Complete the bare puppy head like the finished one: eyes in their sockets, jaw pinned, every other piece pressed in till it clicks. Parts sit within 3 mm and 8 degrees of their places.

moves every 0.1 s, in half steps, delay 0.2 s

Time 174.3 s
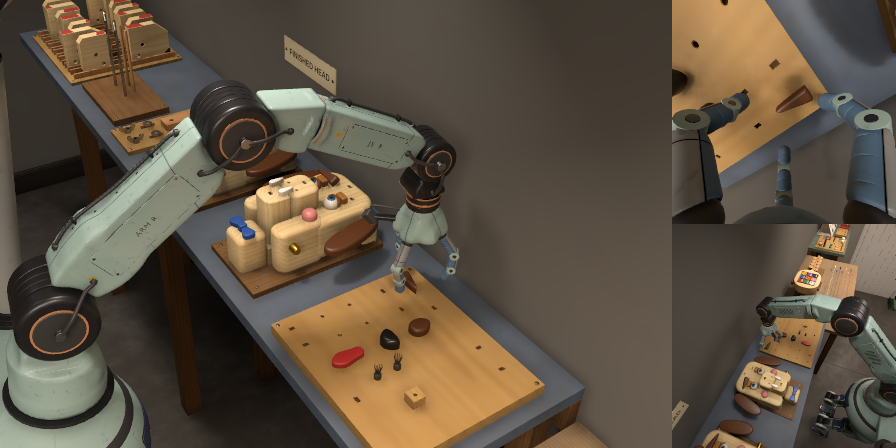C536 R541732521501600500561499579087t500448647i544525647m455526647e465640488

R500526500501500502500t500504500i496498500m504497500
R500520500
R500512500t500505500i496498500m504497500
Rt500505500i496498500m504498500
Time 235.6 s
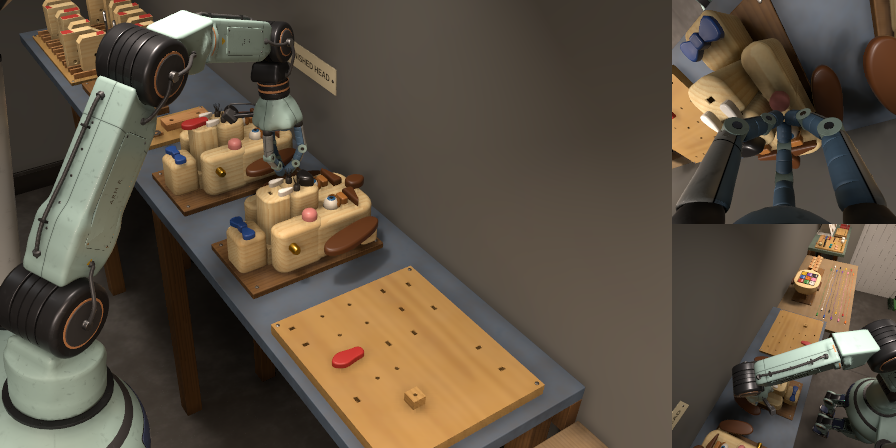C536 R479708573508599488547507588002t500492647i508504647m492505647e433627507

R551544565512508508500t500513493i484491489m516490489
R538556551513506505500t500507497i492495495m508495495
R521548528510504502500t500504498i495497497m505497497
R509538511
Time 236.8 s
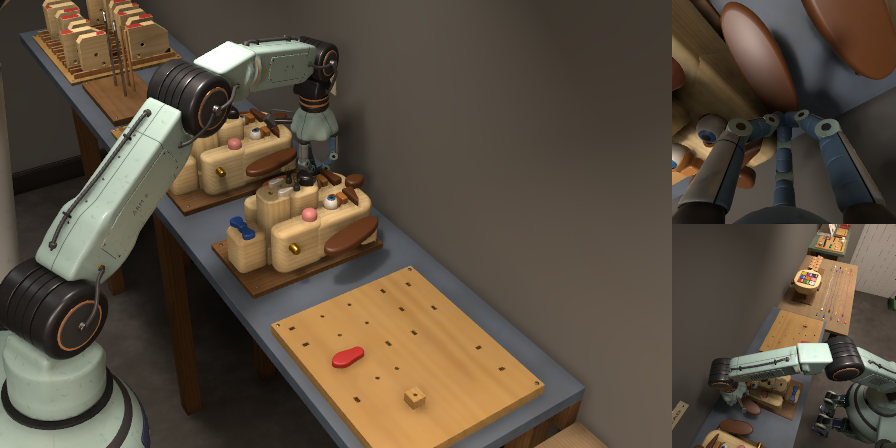C536 R494722592501600501554498584000t500494646i506504646m495504646e446646521

R500476500500504500500t500509495i487492492m513492492
R500466496500508500500t500521486i473484477m527484477
R502462484500518500500t500532475i462478460m538478460
R508460474500528500500
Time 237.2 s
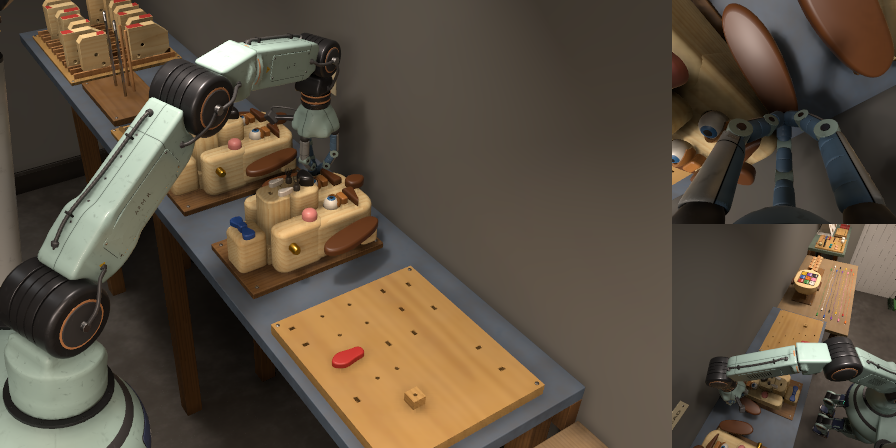C536 R494720592500600501555499583000t500493647i506504647m494504647e446646521

R513462459500534500500
R513472450500536500500i464479462
R511484451500534500500
R512496458498528501500t500525482i468482470m531482470
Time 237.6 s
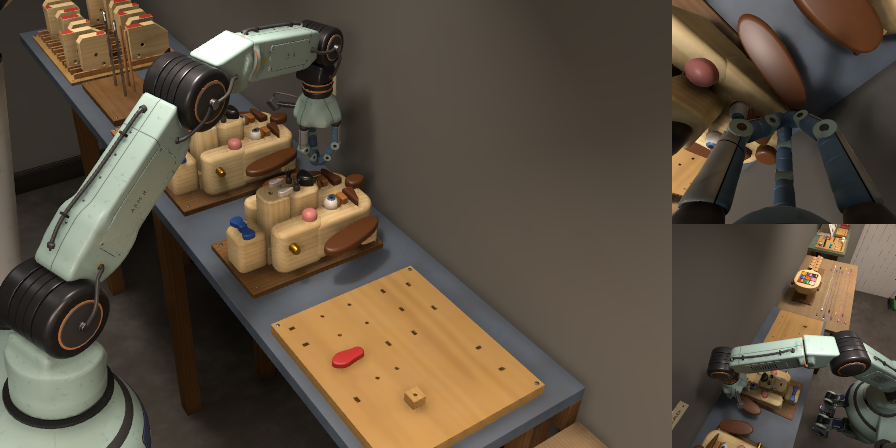C536 R495712586500600501570499572000t500495646i505503646m495503646e445640516

R509508470498520501500t500519486i475486478m525485478
R504518485500510500500t500513491i482490486m518490486
R501524493500504500500t500507496i490495493m510494493
R499526498t500501499i498499498m502499498
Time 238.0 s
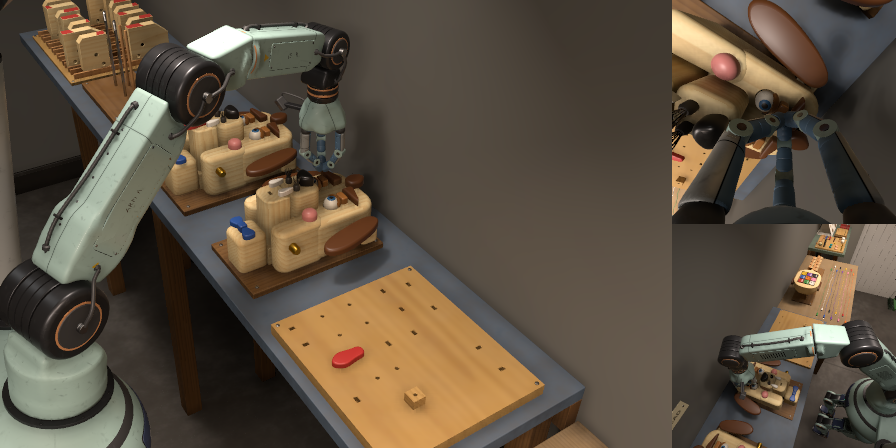C536 R497711577500600501584500555000t500495646i505503646m495503646e444635510

R500528500t500501499
R500532500
R500530500t500513492i483491488m516490488
R498530501t500524484i471483475m529483475
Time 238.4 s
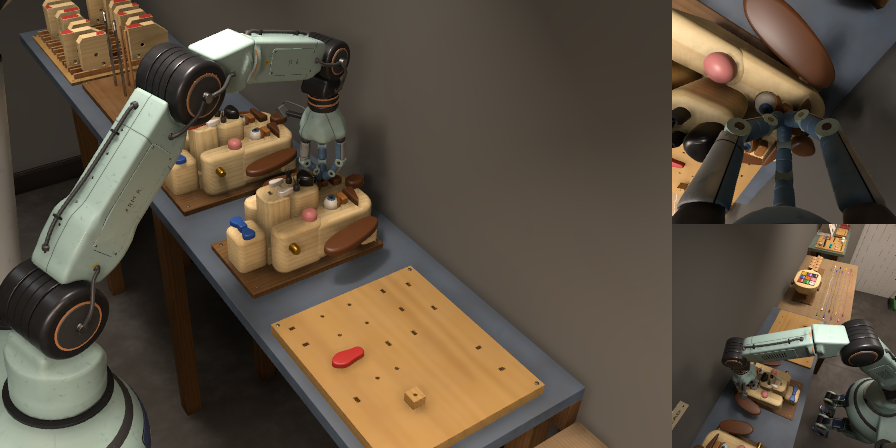C536 R498714576500600501585499553000t500493646i506503645m494504645e445635510

Rt500530477i464480464m535480464
Rt500527480i467482470m532481470
R501524502t500525483i470483474m530482474
R501504502t500518489i477487483m523486483
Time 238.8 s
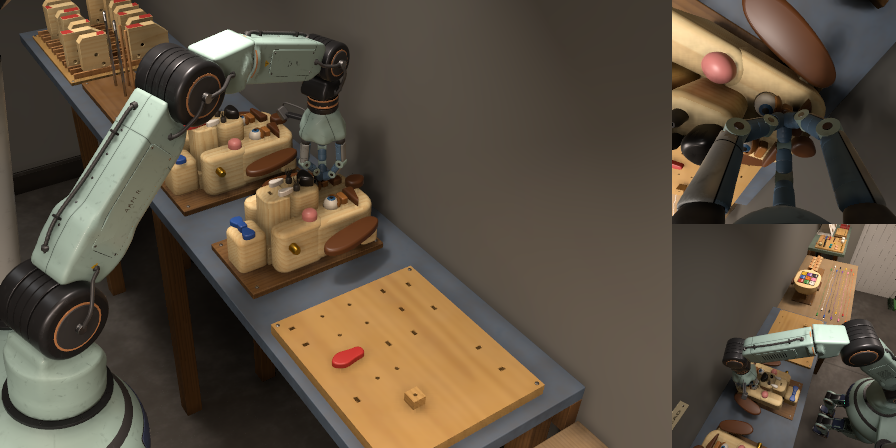C536 R497715576501600501585499553000t500494644i505503644m495503644e445635510

R501484502t500495502i500501503m499500503
R502478504i499500502m500499502
R505480507i498499501m502499501
R514490511t500512494i486493490m514492490
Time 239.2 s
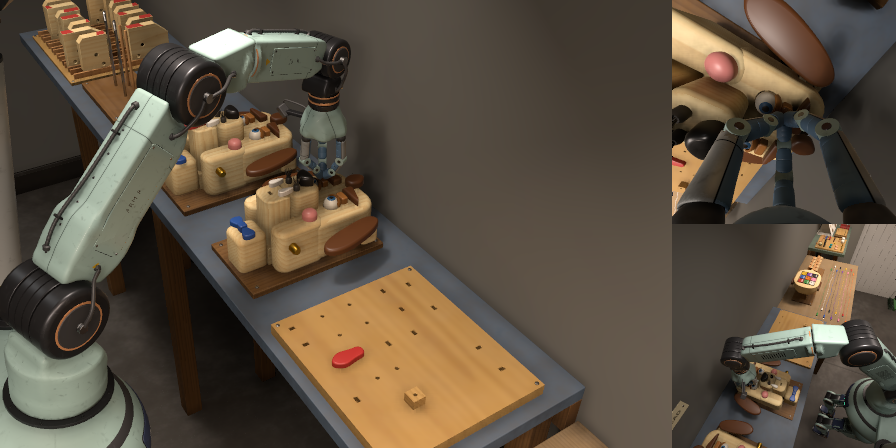C536 R498713576500600501585500553000t500492646i507503646m494503646e445635510

R521498517t500525485i472485476m528484475
R517506514t500532477i464480462m536480461
R508512509i465481463
R502518504t500524482i470483471m530483471
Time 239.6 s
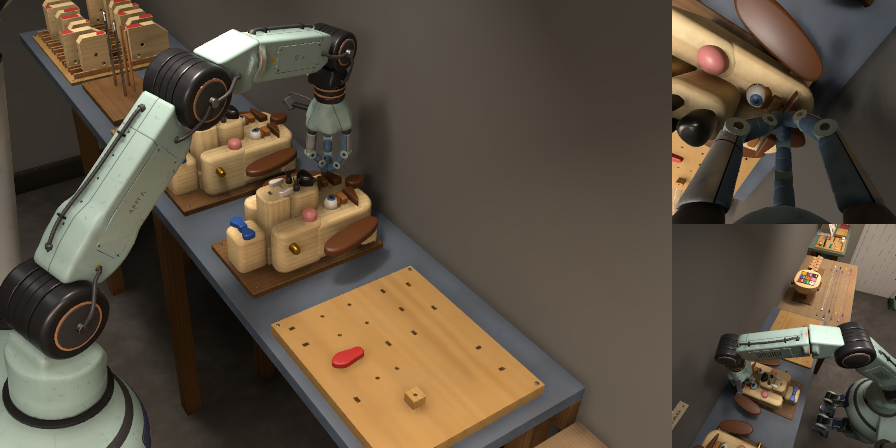C536 R501711579500600500584500554000t500493645i505502646m495502646e447638512

R500526500t500518488i477487480m523486480
R500528500t500511492i484490487m516490487
R500530500t500505497i492495494m508494494
R500532500t500499499i500500499m499499499
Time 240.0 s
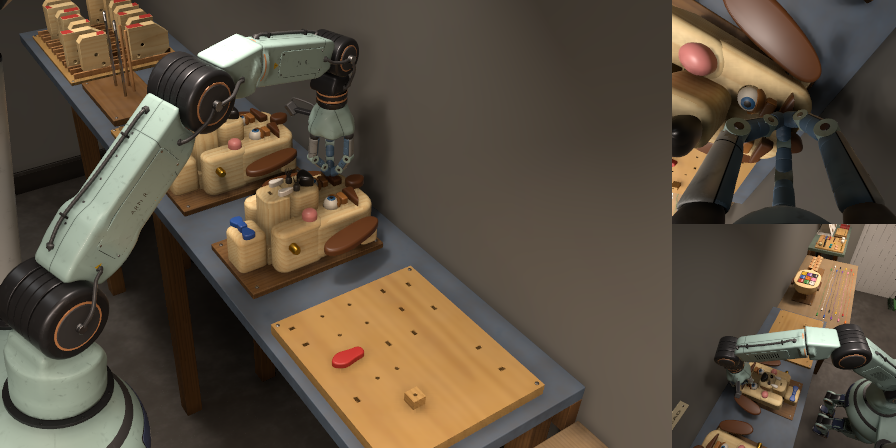C536 R502714580500600501584499554000t500493645i505502645m495502645e448640513

R500526500t500499500i501500500
R498506501t500498500i503501501m496501501
R500484500t500498501i505502503m494502503
R504476498t500499501i505502503m495501503
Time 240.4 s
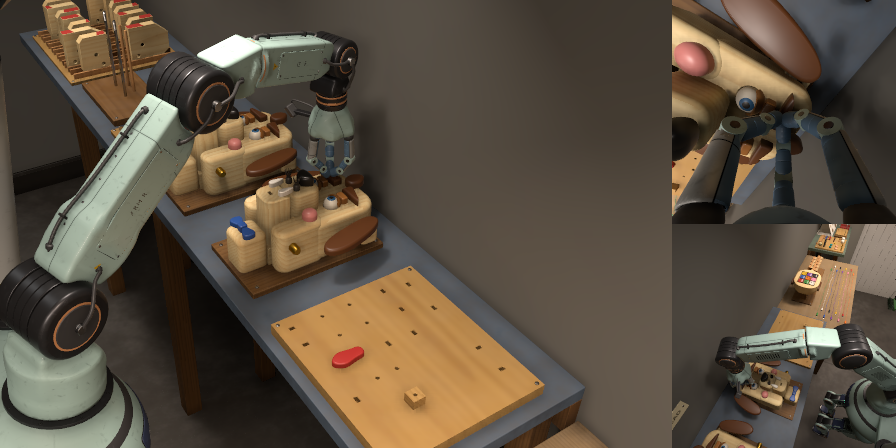C536 R502715580501600501584499553000t500490645i506502643m495502643e448640513

R508476494t500500501i502501502m498501502
R525480487t500501500i500500501m500500501
R540484482t500502500i498500500m502500500
R542494481t500503500i497499500m503499500
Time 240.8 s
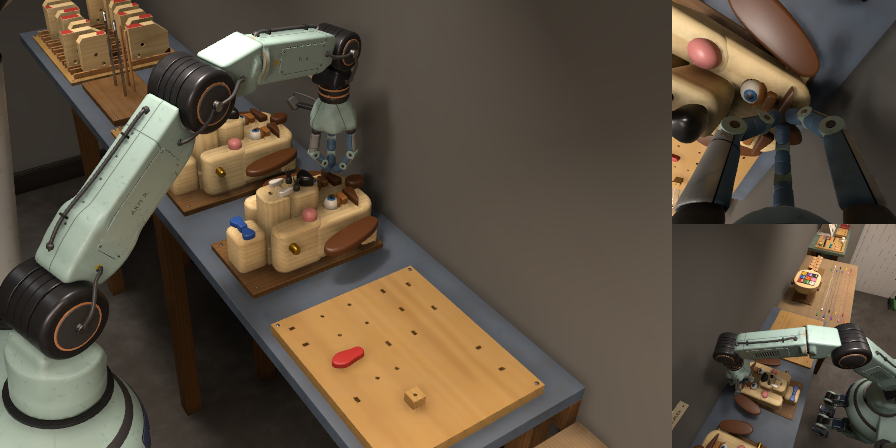C536 R503710579500600501584500554007t500489646i511504646m489504646e448640513

R535504485t500502499i496499498m504499498
R520514491t500512493i484492489m516491489
R509518496t500503500i497499500m503499500
R504522498t500501501
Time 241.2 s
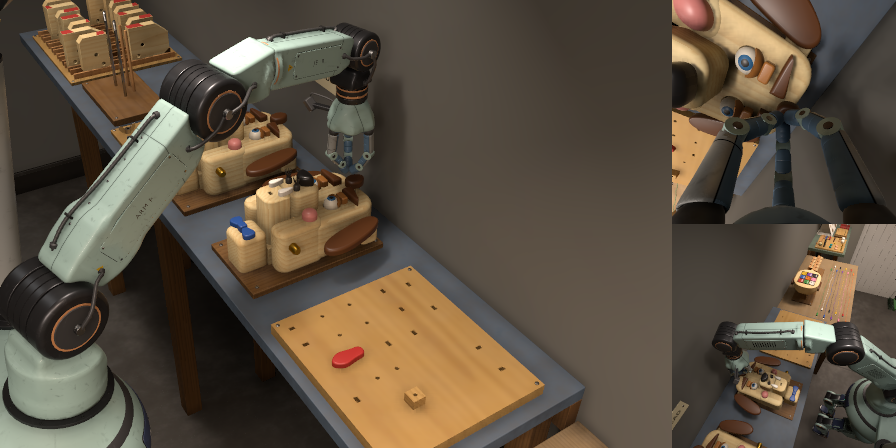C536 R511710575500600501584500554001t500491646i508503646m492503646e452642512

R499526498i500500502
R499528498t500502499i498499498m502499498
R500534500t500503498i496498498m504498498
R498534501i496498498m504498498
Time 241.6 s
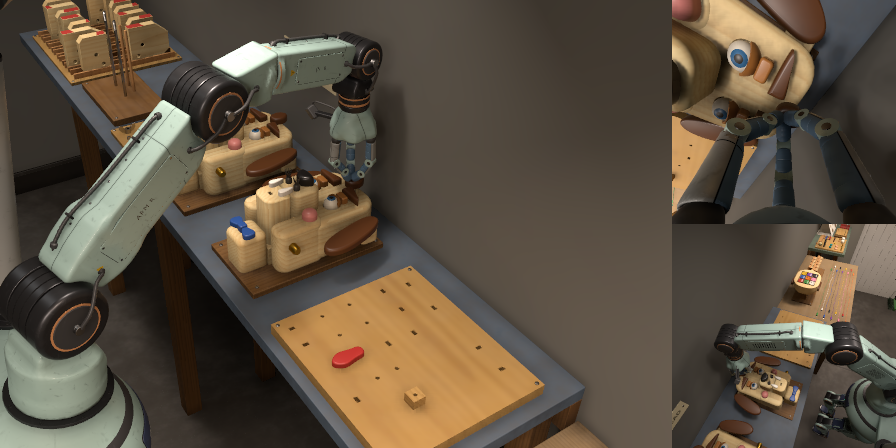C536 R512713575500600501584499554000t500492647i507503647m493504647e453643512

R498528501
R498510501t500501499i498499499m502499499
R499488498t500504500i498499501m502499501
R498480496i498499501
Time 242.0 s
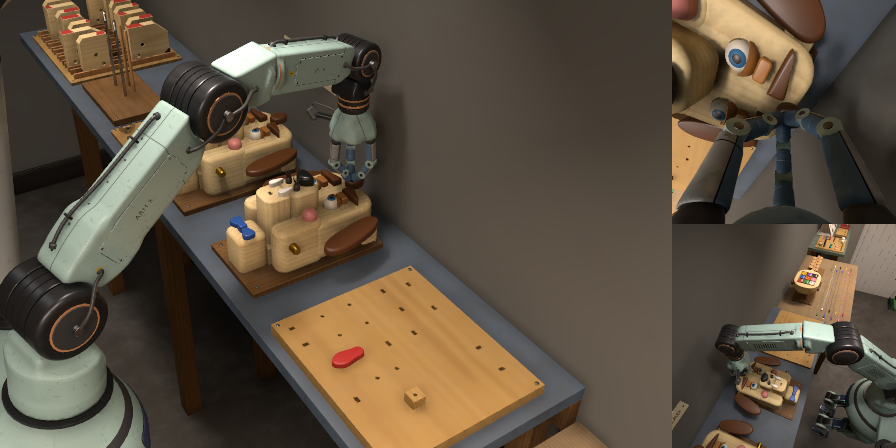C536 R512714575501600501584499554000t500492646i508503645m493503645e453643512

R500478491i497499501m503499501
R500486476t500507497i492496496m508496496
R502492460t500520488i476487482m524486482
R501500454t500530478i465480466m535479466
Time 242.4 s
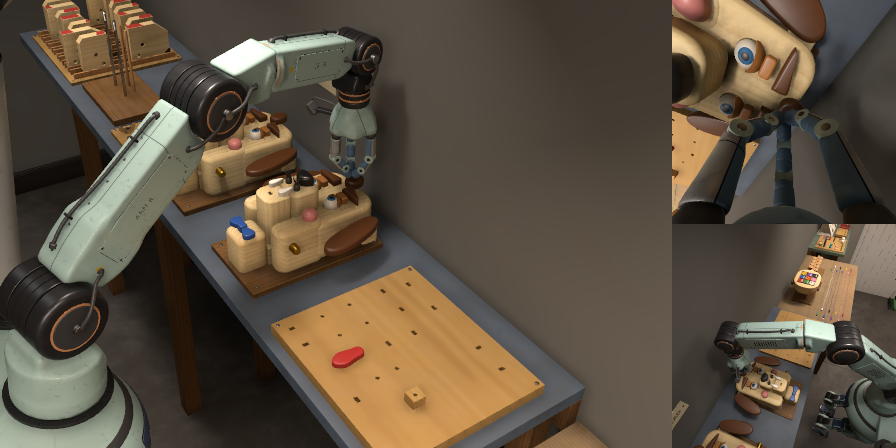C536 R512710573500600501584500554000t500493648i507504648m493504648e452642511

R499508459t500533474i463478460m537478460
R501512473t500527480i468481470m532481469
R501514488t500521486i475485479m525485478
R501522497t500514491i482490486m518489486
